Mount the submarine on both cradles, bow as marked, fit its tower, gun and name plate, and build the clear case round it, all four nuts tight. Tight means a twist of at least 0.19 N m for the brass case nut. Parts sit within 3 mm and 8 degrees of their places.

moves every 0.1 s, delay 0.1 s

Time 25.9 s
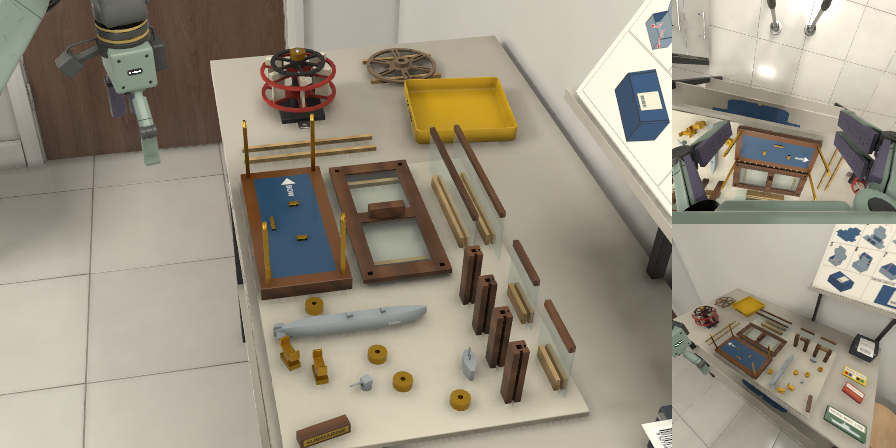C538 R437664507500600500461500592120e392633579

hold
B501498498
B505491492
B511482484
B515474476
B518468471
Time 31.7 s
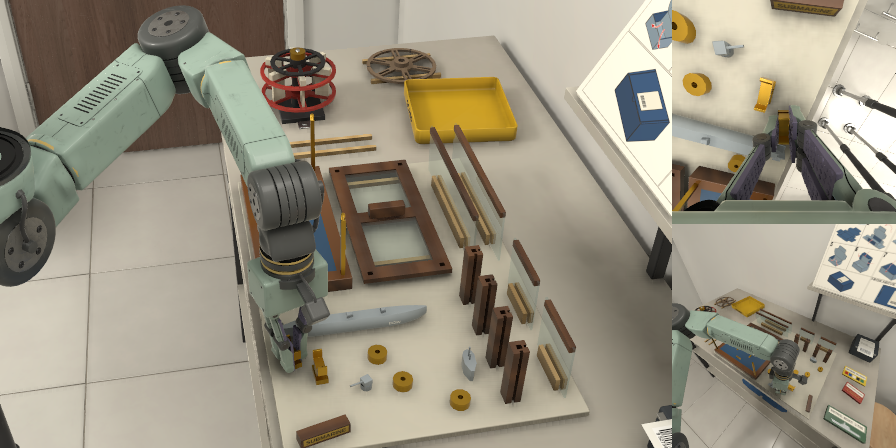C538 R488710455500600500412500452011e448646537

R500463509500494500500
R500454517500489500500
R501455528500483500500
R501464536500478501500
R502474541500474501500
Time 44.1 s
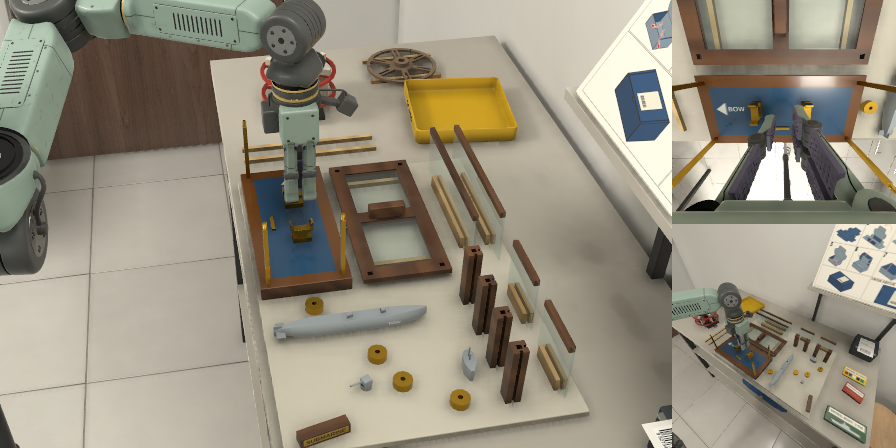C538 R491692514500600500517500401022e409636548

R514494441e544504493
R515496440500499500500e548504490
R517503442
R520510444
R523521455
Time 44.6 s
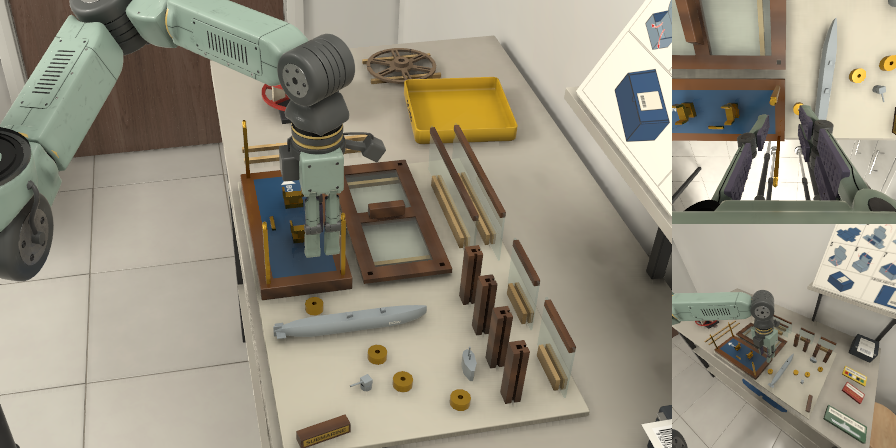C538 R499690482500600501518501402038e435635540

R522529469
R516527486
R509520497
R504510503
hold
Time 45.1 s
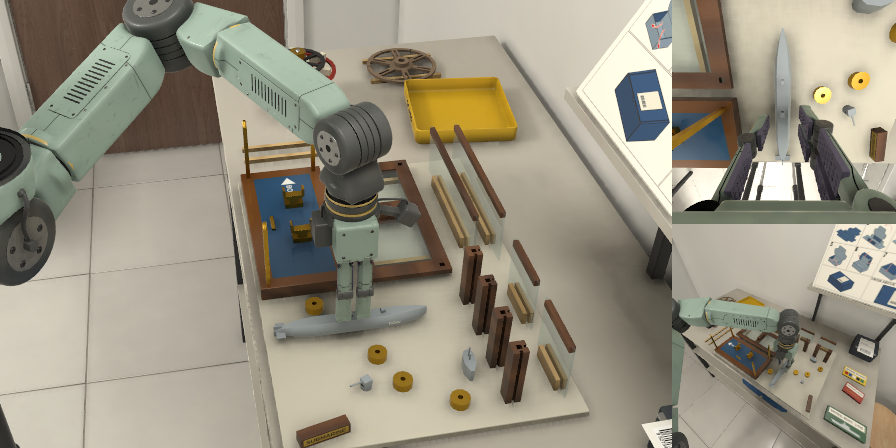C538 R507702471500600500518500402038e445639536

R500501501
hold
hold
hold
R500504500
R500510500
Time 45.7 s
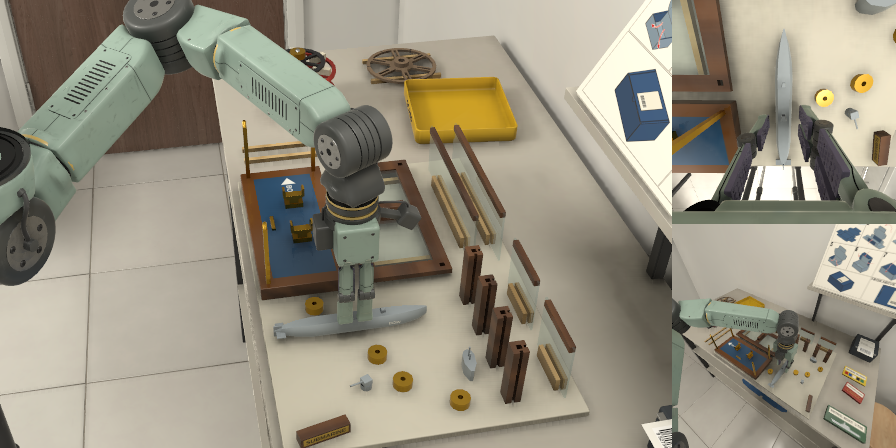C538 R507703471500600500518500402038e445639536

R500516500
R500518500
R500515500
R500510500
R500505500
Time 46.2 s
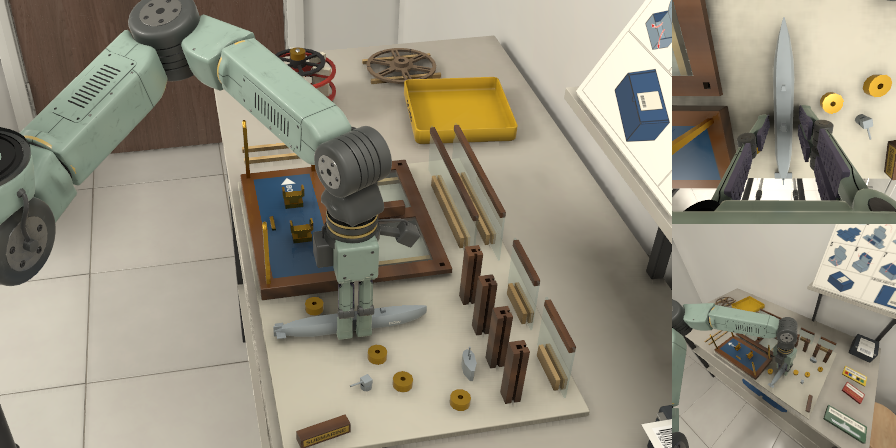C538 R507711471500600500518500402038e446642537

hold
hold
R500499500500500500463
hold
hold
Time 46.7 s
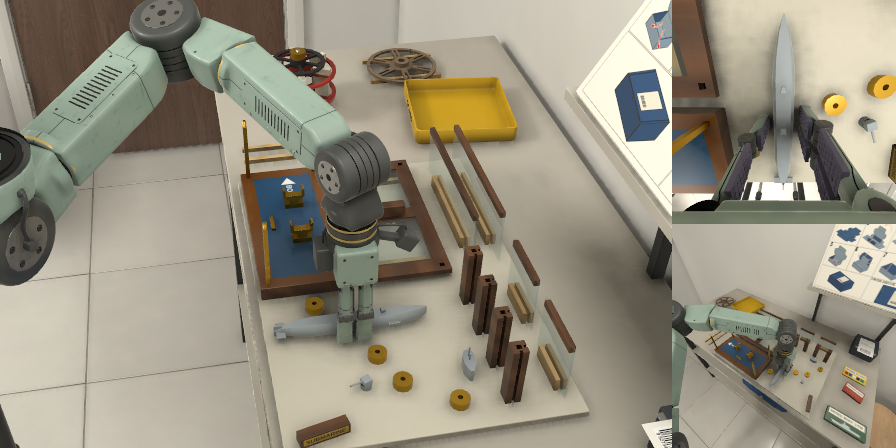C538 R507712471500600500518500402034e446643537

hold
hold
hold
hold
hold
